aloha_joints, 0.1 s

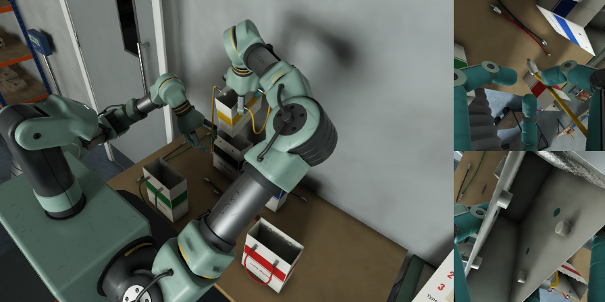R joints 134 15 -107 83 -89 83 -47, 562 1 1341, 42 21 -88, 2 -98 -22, 67, tips 0 -49 147, 34 20 146, -28 22 145. L joints 64 32 -40 111 -142 122 7, 506 98 1123, 19 -48 -86, 92 -21 32, 30, tips 0 23 132, 20 -12 132, -20 -11 133. Torso joints 452. Base. Camera -44 -408 1801, 59 44 -68, 64 -76 6
[1.109, 0.561, -0.693, 1.945, -2.481, 2.135, 0.114, 0.21, 0.000, 0.023, 0.132, 0.020, -0.012, 0.132, -0.020, -0.011, 0.133, 2.337, 0.260, -1.874, 1.446, -1.551, 1.441, -0.826, 0.47, 0.000, -0.049, 0.147, 0.034, 0.020, 0.146, -0.028, 0.022, 0.145, 0.452, 0.000, 0.000, 0.000]

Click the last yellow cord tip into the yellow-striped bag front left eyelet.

[1.055, 0.541, -0.723, 2.003, -2.577, 2.052, 0.196, 0.16, 0.000, 0.020, 0.132, 0.016, -0.010, 0.132, -0.016, -0.009, 0.133, 2.336, 0.261, -1.874, 1.450, -1.552, 1.439, -0.822, 0.37, 0.000, -0.037, 0.145, 0.031, 0.011, 0.145, -0.026, 0.017, 0.144, 0.454, 0.000, 0.000, 0.000]
